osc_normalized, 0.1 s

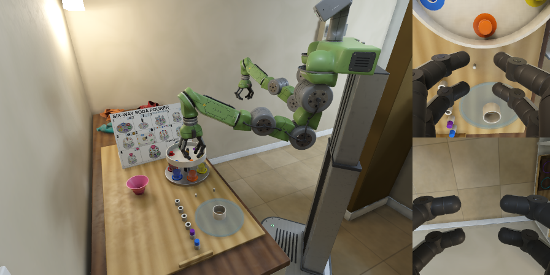R 495 -480 193, 0 0 -100, 75 66 0, 34, tips 19 -25 130, 18 25 130, -18 24 130, -18 -25 130. L 524 354 190, -2 1 -100, -74 -67 1, 23, tips 19 20 147, 18 -20 147, -18 -20 147, -18 21 147. Base. Camera 139 1122 719, 34 -82 -46, -93 -38 -1

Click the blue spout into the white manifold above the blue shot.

[0.000, 0.000, 0.000, 0.000, 0.000, 0.000, 0.46, 0.000, 0.000, 0.000, 0.000, 0.000, 0.000, 0.000, 0.000, 0.000, 0.000, 0.000, 0.000, -0.057, 0.117, -0.041, 0.000, -0.001, -0.110, 0.57, 0.000, 0.000, 0.000, 0.000, 0.000, 0.000, 0.000, 0.000, 0.000, 0.000, 0.000, 0.000, 0.000, 0.000, 0.000]
